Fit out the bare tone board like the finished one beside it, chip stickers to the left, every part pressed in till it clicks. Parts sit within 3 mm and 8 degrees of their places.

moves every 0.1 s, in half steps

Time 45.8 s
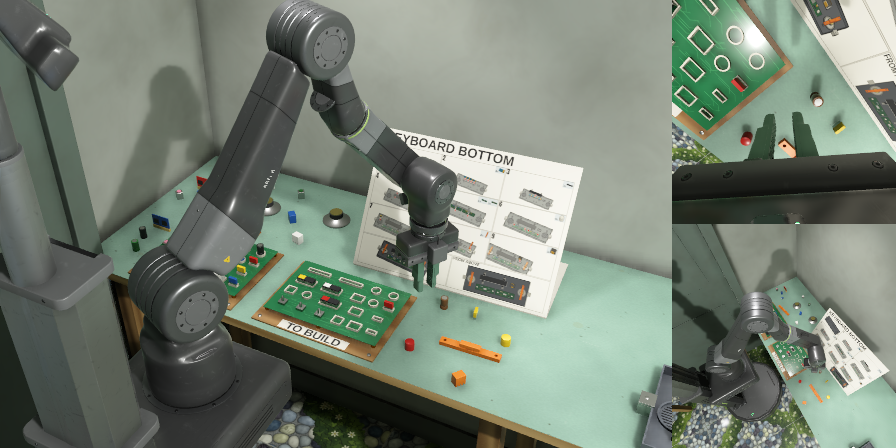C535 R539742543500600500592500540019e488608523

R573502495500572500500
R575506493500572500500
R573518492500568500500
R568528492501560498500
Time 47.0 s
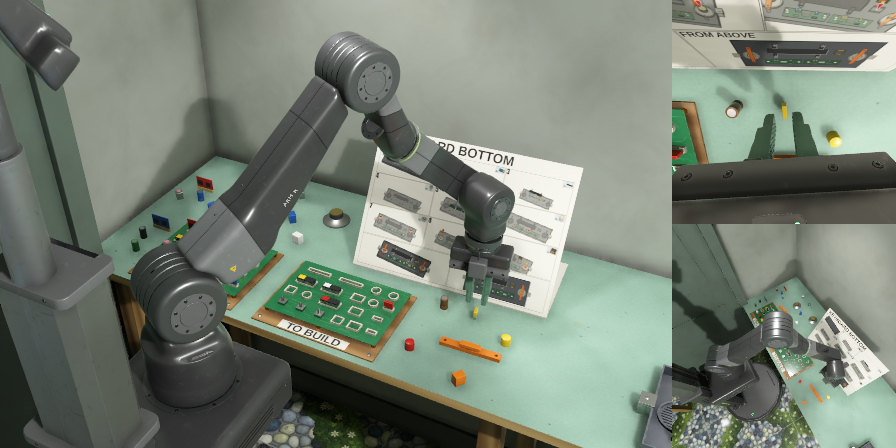C535 R562750541500600500593500464019e504621524

R498524499
R500530500
R497530500501502498500
R497522500
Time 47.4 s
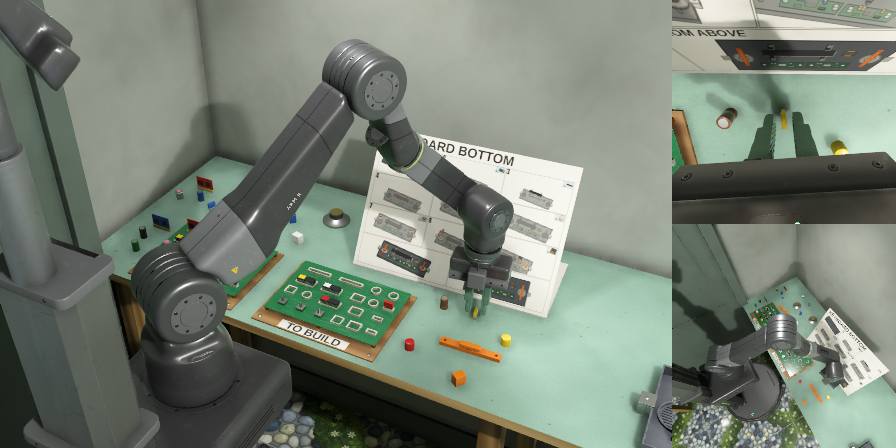C535 R563757541500600500593500464019e507625526

R498512499
R498504499
hold
hold
R497498500500500500481
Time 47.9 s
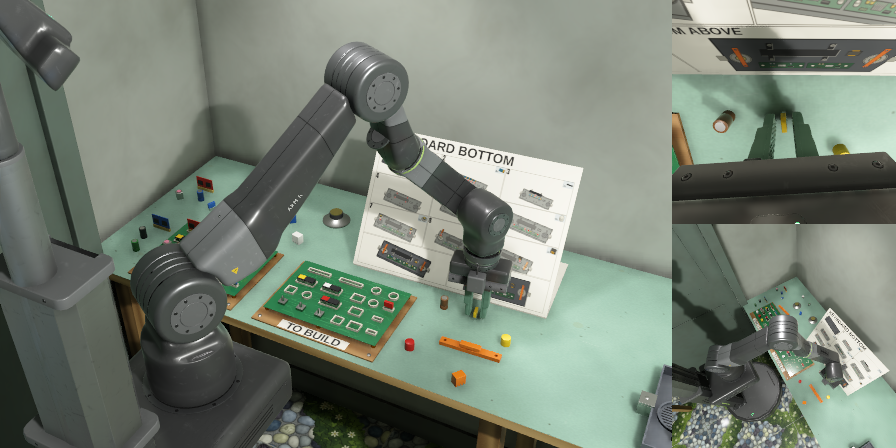C535 R563758541500600500593500464019e507626526

hold
hold
hold
hold
hold
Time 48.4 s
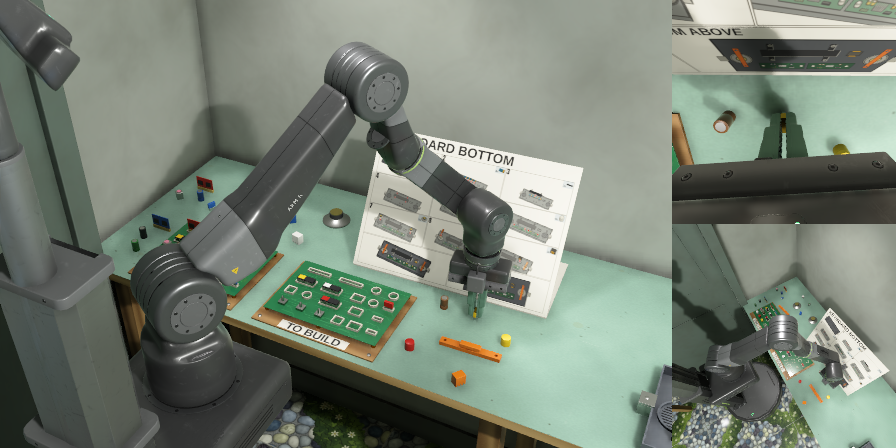C535 R563758541500600500593500464005e507626526

R498480499500498500500
R494458498500492500500
R476432497498472499500
R454420495498450499500
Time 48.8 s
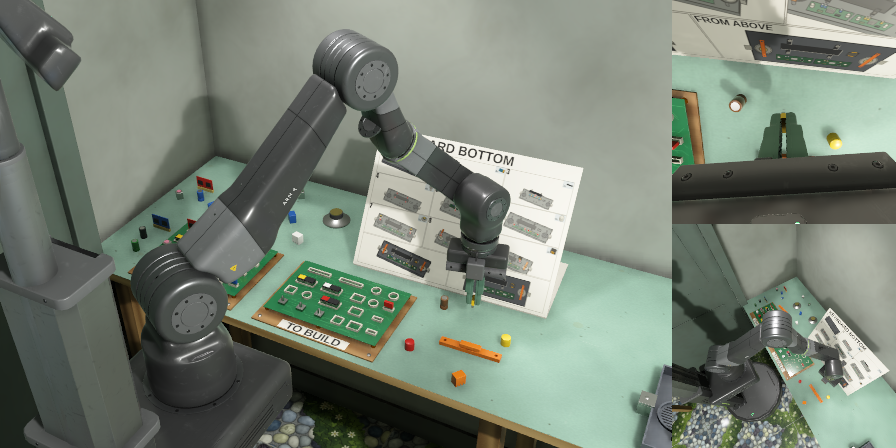C535 R559747541500600500598500478005e503620524

R431434494500438500500
R416458493500434500500
R413480493500432500500
R413490493499432502500
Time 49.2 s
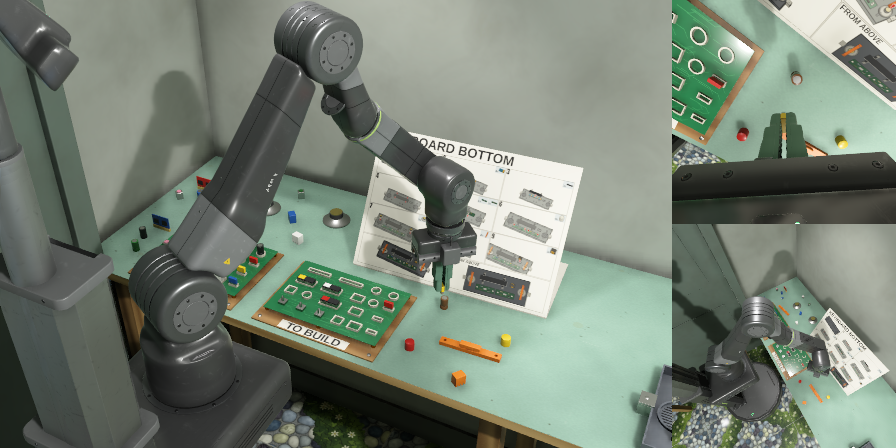C535 R542740539501600500596499528005e490608521

R412498492499432502500
R409502492500432500500
R407512491500432500500
R410522491500436500500
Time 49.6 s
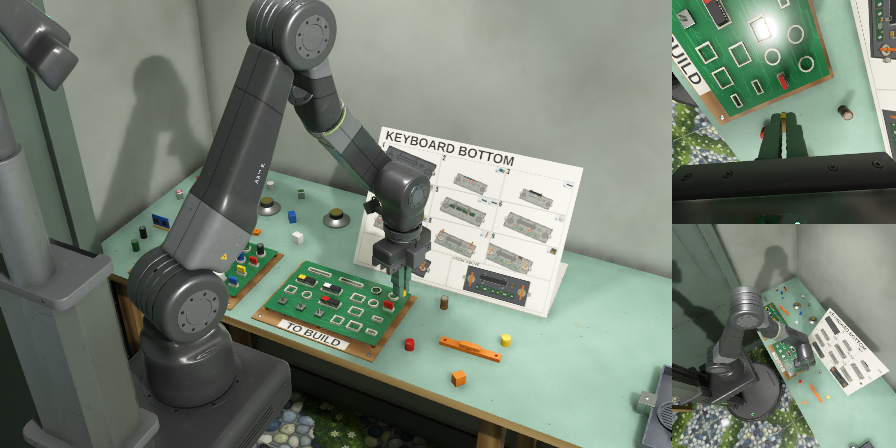C535 R523742537501600500570500572005e481602521

R429536494502446501500
R451544495502460501500
R474540496500476500500
R489526498500490500500
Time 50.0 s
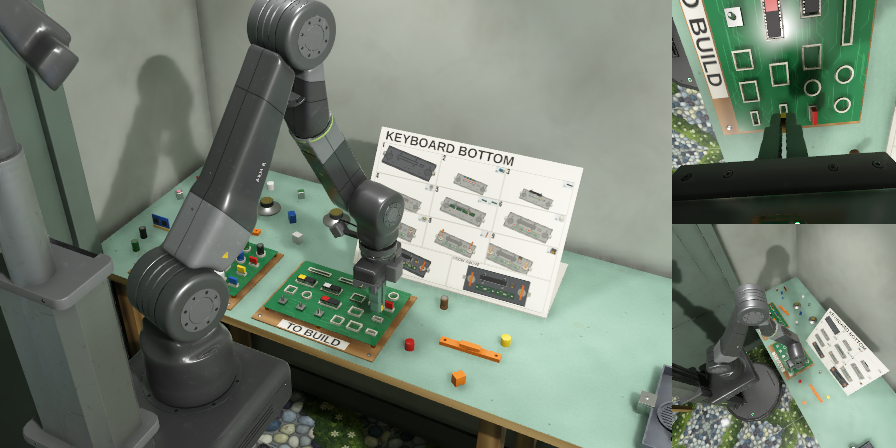C535 R514750536500600500549500587005e480605527

R497512500500496500500
hold
hold
hold
R498504499
